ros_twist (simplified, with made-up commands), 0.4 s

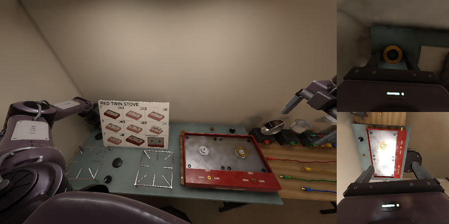R 489 -270 417, 0 0 -100, -90 -44 0, 110. L 455 687 15, 23 7 -97, 31 -95 0, 68. Base. Camera 132 32 692, 66 26 -71, 36 -93 0

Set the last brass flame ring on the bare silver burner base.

right_twist: {linear: {x: 0.000, y: 0.000, z: 0.000}, angular: {x: 0.00, y: 0.00, z: 0.00}}
right_gripper: {position: 0.110}
left_twist: {linear: {x: -0.001, y: -0.002, z: -0.001}, angular: {x: -0.01, y: 0.01, z: 0.00}}
left_gripper: {position: 0.041}
cmd_vel: {linear: {x: 0.000, y: 0.000}, angular: {z: 0.000}}
